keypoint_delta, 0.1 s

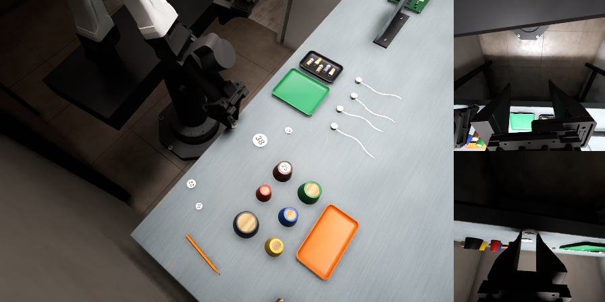R -5 598 349, 58 72 -39, 55 1 83, 29. L -8 504 644, 2 100 -3, 53 2 85, 75. Camera 611, -3 92 40, 100 3 0

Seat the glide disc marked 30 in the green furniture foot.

R499496500502501505497501497
